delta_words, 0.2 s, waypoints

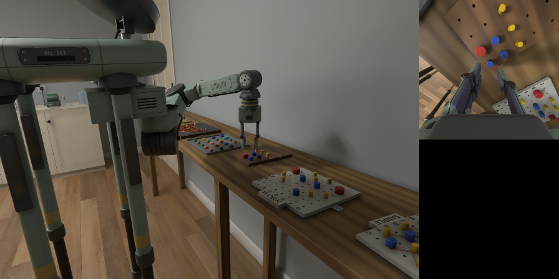R 146 297 941, 0 100 -1, 98 0 -19, 33. Base. Camera 383, -1 28 96, 100 4 0

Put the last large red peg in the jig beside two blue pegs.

R left 9 down 12 away 30 tipaway 0 B500500500
